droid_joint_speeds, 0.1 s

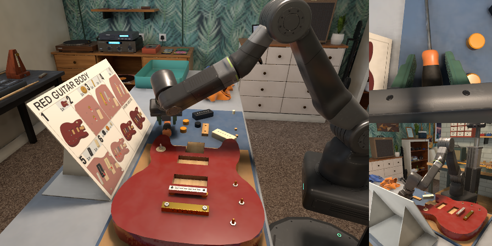R joints -24 50 70 -37 65 106, 689 84 41, 24 -49 -84, -90 -43 0, 44. Torso joints 337. Camera 307 824 471, 34 -82 -47, -92 -39 0

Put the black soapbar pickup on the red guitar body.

[0.04, -0.39, 0.20, 0.00, -0.12, -0.50, 0.60, 0.000]
